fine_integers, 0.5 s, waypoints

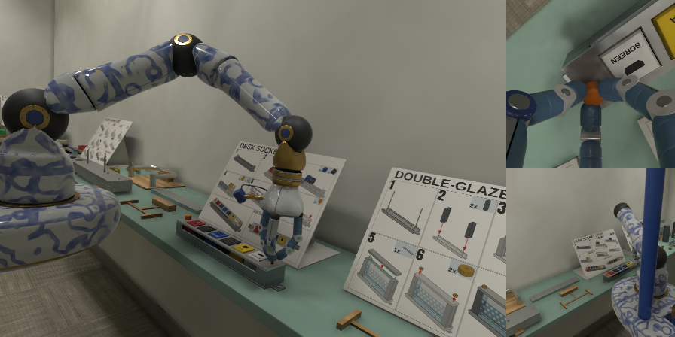R 486 -280 70, -3 2 -100, 80 60 -1, 11, tips 0 -12 146, 14 8 147, -10 6 146. Base. Camera 92 -789 338, 53 84 -15, 85 -52 10
48587,-27981,6986,-13902,-27731,-72,1051,0,-1215,14637,1377,773,14652,-1011,612,14568,0,0,0

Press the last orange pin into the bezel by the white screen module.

48609,-27947,5316,-13905,-27730,-73,945,200,887,13336,-1325,-723,12734,1394,-790,12752,20,24,0
